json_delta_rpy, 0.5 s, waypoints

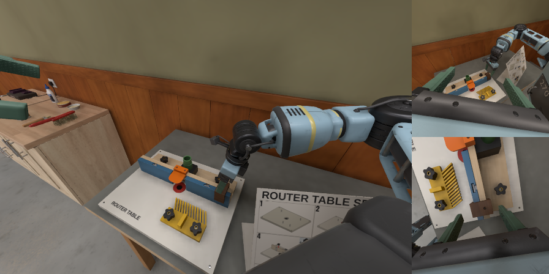R 416 -214 156, 16 15 -97, 69 -72 0, 80. L 401 140 526, 25 -88 -40, -96 -17 -21, 110. Base. Camera 105 -30 592, 77 -28 -57, -34 -94 0

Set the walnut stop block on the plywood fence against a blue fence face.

{"right": {"position": {"x": -48.4, "y": -7.2, "z": 65.5}, "rotation": {"roll": -6.1, "pitch": -10.6, "yaw": -0.4}, "grip": 0.91}, "left": {"position": {"x": 0.2, "y": 0.0, "z": -0.1}}, "base": {"forward": -0.1, "left": -0.1, "turn_left": 0.0}}
